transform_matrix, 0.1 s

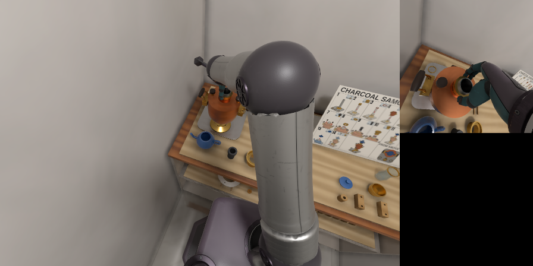R 568 268 265, -1 1 -100, 95 -30 -1, 52, tips 15 13 124, 24 80 125, 6 79 125, -10 40 58, -21 40 53. Base. Camera 5 179 858, 48 18 -86, 35 -94 0
matrix: 0.298 0.954 -0.010 0.568 0.955 -0.298 0.008 0.268 0.005 -0.012 -1.000 0.265; gripper: 0.052; thumb: 0.015 0.013 0.124; index: 0.024 0.080 0.125; middle: 0.006 0.079 0.125; ring: -0.010 0.040 0.058; little: -0.021 0.040 0.053
base: 0.000 0.000 0.000

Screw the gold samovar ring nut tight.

matrix: 0.781 0.625 -0.004 0.568 0.625 -0.781 -0.006 0.269 -0.006 0.002 -1.000 0.266; gripper: 0.037; thumb: 0.018 0.037 0.120; index: 0.023 0.069 0.124; middle: 0.006 0.069 0.123; ring: -0.010 0.041 0.056; little: -0.021 0.041 0.052
